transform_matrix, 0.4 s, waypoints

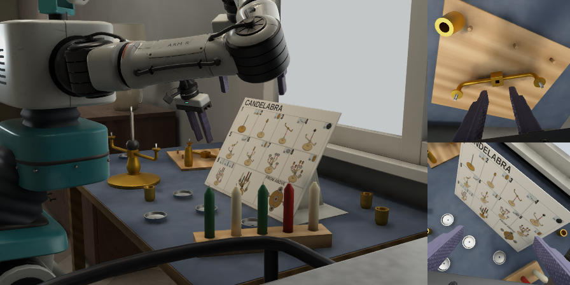R 428 -234 306, 34 19 -92, 48 -88 0, 128. L 662 302 82, 38 6 -92, -17 99 0, 39. Base. Camera -299 -1094 401, 57 80 -19, 81 -58 0
right matrix: 0.808 0.480 0.343 0.428 0.442 -0.877 0.188 -0.234 0.391 0.000 -0.920 0.306; gripper: 0.128
left matrix: -0.909 -0.169 0.381 0.662 -0.156 0.986 0.065 0.302 -0.386 0.000 -0.922 0.082; gripper: 0.039
base: 0.000 0.000 0.000

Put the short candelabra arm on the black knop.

right matrix: 0.808 0.480 0.342 0.428 0.441 -0.877 0.188 -0.235 0.391 -0.001 -0.920 0.306
left matrix: -0.907 -0.169 0.386 0.662 -0.155 0.986 0.067 0.300 -0.391 0.001 -0.920 0.045
